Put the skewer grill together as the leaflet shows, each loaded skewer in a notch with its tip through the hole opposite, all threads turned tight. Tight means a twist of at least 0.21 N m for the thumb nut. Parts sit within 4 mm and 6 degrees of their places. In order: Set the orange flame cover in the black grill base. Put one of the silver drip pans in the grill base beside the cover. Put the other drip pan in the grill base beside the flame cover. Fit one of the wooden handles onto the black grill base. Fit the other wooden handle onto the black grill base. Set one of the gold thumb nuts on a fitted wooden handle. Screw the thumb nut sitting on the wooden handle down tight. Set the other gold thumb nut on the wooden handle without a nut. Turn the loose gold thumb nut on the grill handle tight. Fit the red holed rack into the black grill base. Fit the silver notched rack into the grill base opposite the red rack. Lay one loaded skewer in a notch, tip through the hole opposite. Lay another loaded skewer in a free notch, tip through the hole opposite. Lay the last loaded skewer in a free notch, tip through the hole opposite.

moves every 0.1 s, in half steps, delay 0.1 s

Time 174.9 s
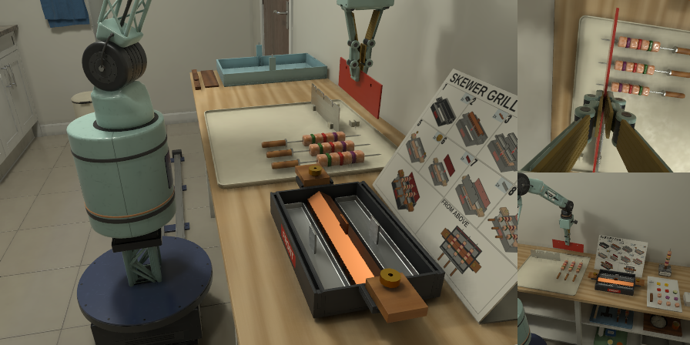C527 R566572527500600504402500483004e469424548

R492488371
R492492371496500499500
R494496369
R492498369
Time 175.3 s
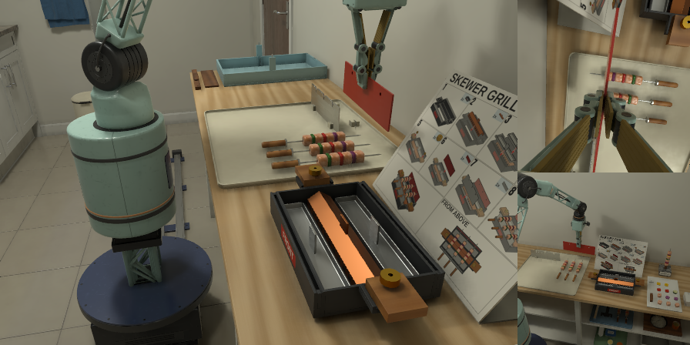C527 R564569500500600504402501482004e469426536

R492500369496500501500
R494504371
R494508371
R492510369496500499500
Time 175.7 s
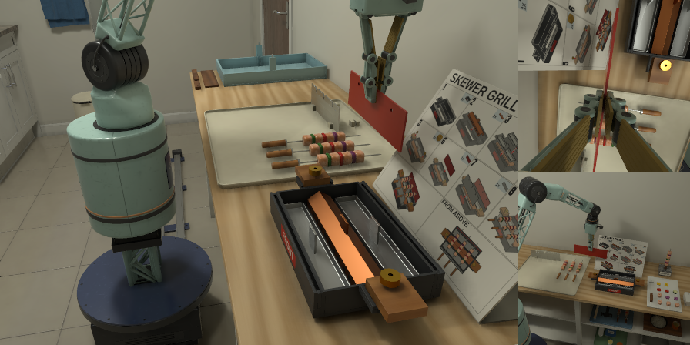C527 R563569472499600505402500482004e472430522

R494514369
R494516371
R494520371496500501500
R494522371496500499500
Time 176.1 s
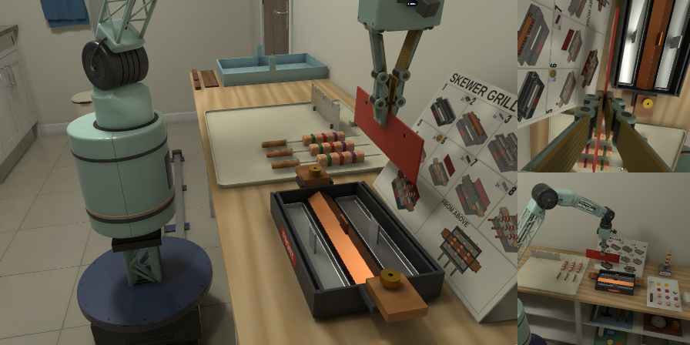C527 R561572444499600505402500482004e475438506

R496528373498500500500
R494538385
R496550404
R497550438
